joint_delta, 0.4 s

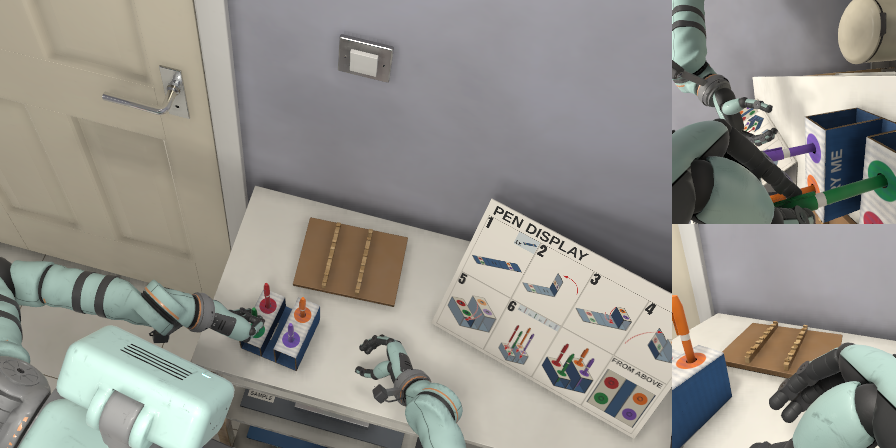R joints 11 55 -20 118 81 -47 50, 427 -178 89, -9 70 -71, 99 13 0, 27, tips 12 19 105, 18 59 105, 3 59 105. L joints 47 50 -59 131 46 -54 -11, 411 26 124, 68 -15 -72, 20 98 -1, 2, tips 13 -27 105, 13 -47 106, 5 -37 56. Torso joints 231. Base. Camera -126 -296 1678, 44 15 -89, 38 -92 3

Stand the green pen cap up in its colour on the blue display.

R500500500500500500500499t500500500i500500501m500499500 L500499500500499500500510t500508500i499489500m500500502 B500500500
